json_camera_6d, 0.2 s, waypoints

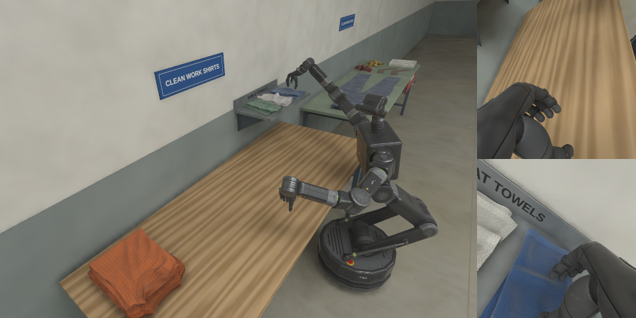R 406 -567 2078, -4 79 61, -72 -45 53, 50, tips 13 5 125, 21 66 128, 4 72 127, -12 87 122, -30 74 112. L 255 224 1323, 5 85 53, -12 53 -84, 50, tips 15 -14 124, 21 -79 125, 4 -80 125, -13 -80 121, -27 -82 110. Base. Camera 1045, -5 -85 -53
{"right": {"position": [0.406, -0.567, 2.078], "rotation": [-0.690, 0.422, -0.588, -0.723, -0.445, 0.529], "gripper": 0.050, "thumb": [0.013, 0.005, 0.125], "index": [0.021, 0.066, 0.128], "middle": [0.004, 0.072, 0.127], "ring": [-0.012, 0.087, 0.122], "little": [-0.030, 0.074, 0.112]}, "left": {"position": [0.255, 0.224, 1.323], "rotation": [0.991, 0.019, -0.129, -0.120, 0.532, -0.839], "gripper": 0.050, "thumb": [0.015, -0.014, 0.124], "index": [0.021, -0.079, 0.125], "middle": [0.004, -0.080, 0.125], "ring": [-0.013, -0.080, 0.121], "little": [-0.027, -0.082, 0.110]}, "base": [0.000, 0.000, 0.000]}

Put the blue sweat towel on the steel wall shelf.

{"right": {"position": [0.415, -0.579, 2.059], "rotation": [-0.677, 0.420, -0.605, -0.730, -0.485, 0.481], "gripper": 0.082, "thumb": [0.015, -0.004, 0.125], "index": [0.021, 0.098, 0.126], "middle": [0.004, 0.097, 0.126], "ring": [-0.012, 0.098, 0.121], "little": [-0.029, 0.096, 0.106]}, "left": {"position": [0.256, 0.224, 1.322], "rotation": [0.991, 0.019, -0.129, -0.120, 0.533, -0.838], "gripper": 0.050, "thumb": [0.015, -0.014, 0.124], "index": [0.021, -0.080, 0.125], "middle": [0.004, -0.080, 0.125], "ring": [-0.013, -0.080, 0.121], "little": [-0.027, -0.082, 0.110]}, "base": [0.001, 0.000, 0.001]}
